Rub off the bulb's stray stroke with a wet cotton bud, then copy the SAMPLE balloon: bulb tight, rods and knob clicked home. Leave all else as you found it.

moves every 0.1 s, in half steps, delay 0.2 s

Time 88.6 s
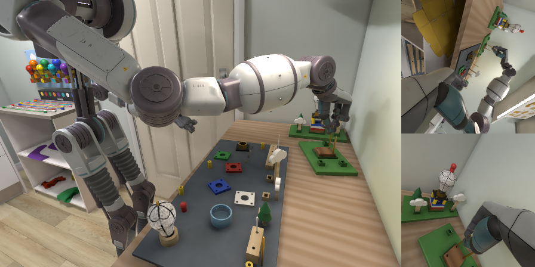C524 R610577414510599500595490531000t522547652i525567655m509556578e472529370 L476569466510438422441434545119t521514652i530370654m506370654e352552560

R498508500
R500508500
hold
R500502502
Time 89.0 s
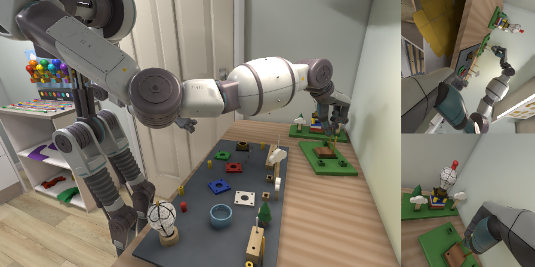C524 R610579414511599499595490530000t522547652i525567655m509556578e472530369 L476569466510438422441434545119t521514652i530370654m506370654e352552560

hold
R500506500
R500506500
R500510500
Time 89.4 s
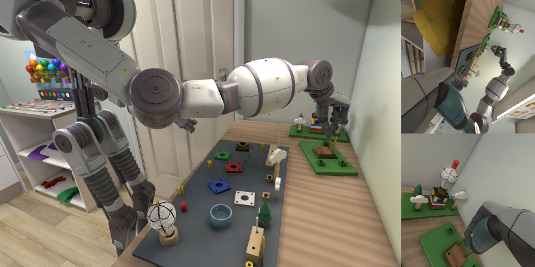C524 R610579414511599499595490530000t522547652i525567655m509556578e472530370 L476569466510438422441434545119t521514652i530370654m506370654e352552560

R500512500
hold
R500504500
hold
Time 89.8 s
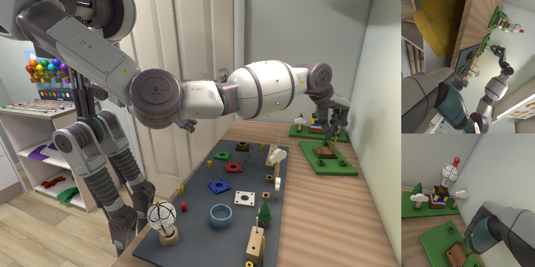C524 R610581414511599499595490530000t522547652i525567655m509556578e472531370 L476569466510438422441434545119t521514652i530370654m506370654e352552560

hold
hold
R500502500t503509498i501491497m500500501
R500506500
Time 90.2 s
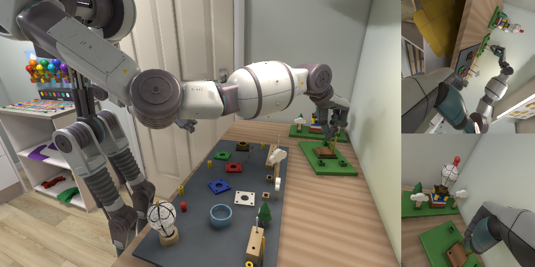C524 R610582414511599499595490530000t522547652i525567655m509556578e472531370 L476569466510438422441434545119t521514652i530370654m506370654e352552560

R500510500
R500510500
R498510500
hold
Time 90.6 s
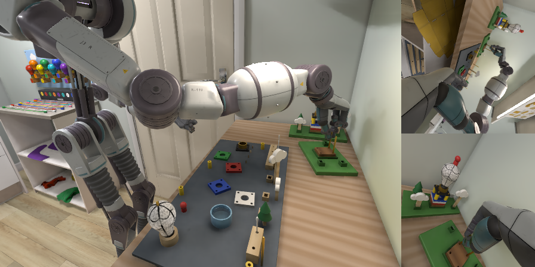C524 R610582414511599499595490530000t522548653i525567655m509556579e472531371 L476568466510438422441434545119t521514652i530370654m506370654e352552560

hold
hold
Rt498506498i501493498
Rt498503499i501496499m500500499
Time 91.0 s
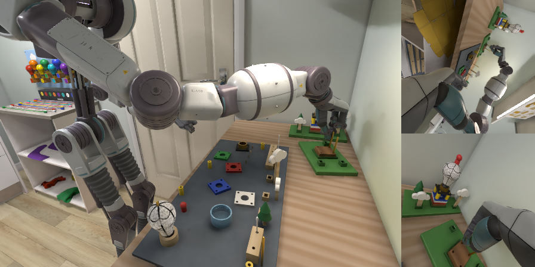C524 R610584414511599499595490530000t524551652i525564654m509556579e471531371 L476569466510438422441433545119t521514652i530370654m506370654e352552560

Rt498500500i500498500m500500501
Rt499500500m500500502
hold
Rt500498500i500502500m500499504
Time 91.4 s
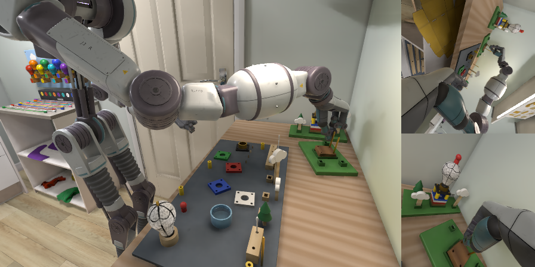C524 R610583414511599499595490530000t522550652i525564654m509556579e471531371 L476568466510438422441434545119t521514652i530370654m506370654e352552560

Rt500492501i499509501m500500507
R500498500t500489501i498514501m500500507
Rt500490501i498512501m500500508
Ri499507500m500499506
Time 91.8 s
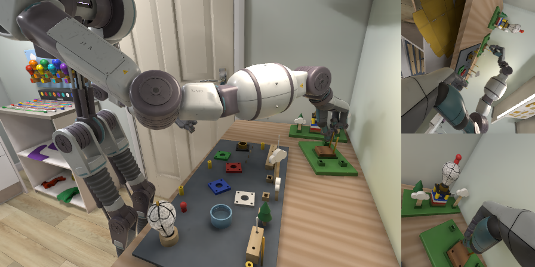C524 R610583414511599499595490530000t522545653i525569655m509555585e471531371 L476569466510438422441434545119t521514652i530370654m506370654e352552560

Rm500500503
Rm500500502
hold
hold
